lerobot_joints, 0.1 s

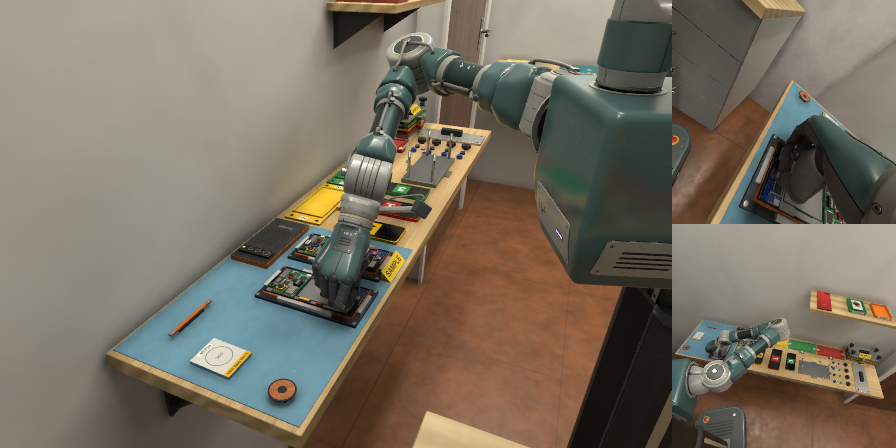R joints 97 55 -125 130 62 -29 16, 374 -51 811, 2 1 -100, 34 94 2, 0, tips 18 39 102, 20 50 103, 7 44 66, -10 42 59, -22 41 54. Torso joints 625. Base. Camera 331 595 1325, 8 -87 -48, -100 -9 0
{"j1.pos": 97.4, "j2.pos": 54.6, "j3.pos": -124.6, "j4.pos": 130.3, "j5.pos": 62.5, "j6.pos": -28.6, "j7.pos": 15.6, "grip.pos": 0, "thumb_x.pos": 17.6, "thumb_y.pos": 39.2, "thumb_z.pos": 102.3, "index_x.pos": 19.9, "index_y.pos": 50.4, "index_z.pos": 103.1, "middle_x.pos": 6.8, "middle_y.pos": 44.3, "middle_z.pos": 66.5, "ring_x.pos": -9.8, "ring_y.pos": 41.9, "ring_z.pos": 59.3, "little_x.pos": -21.5, "little_y.pos": 40.6, "little_z.pos": 53.7, "t1.pos": 624.8, "forward.pos": 0.0, "left.pos": 0.0, "turn_left.pos": 0.0}

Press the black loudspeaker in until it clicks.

{"j1.pos": 95.3, "j2.pos": 53.9, "j3.pos": -125.0, "j4.pos": 129.0, "j5.pos": 60.2, "j6.pos": -28.8, "j7.pos": 16.6, "grip.pos": 0, "thumb_x.pos": 22.1, "thumb_y.pos": 64.2, "thumb_z.pos": 87.5, "index_x.pos": 24.7, "index_y.pos": 30.7, "index_z.pos": 90.0, "middle_x.pos": 6.8, "middle_y.pos": 43.8, "middle_z.pos": 64.0, "ring_x.pos": -9.8, "ring_y.pos": 42.9, "ring_z.pos": 56.3, "little_x.pos": -21.6, "little_y.pos": 41.3, "little_z.pos": 52.3, "t1.pos": 622.8, "forward.pos": 0.1, "left.pos": 0.1, "turn_left.pos": 0.0}
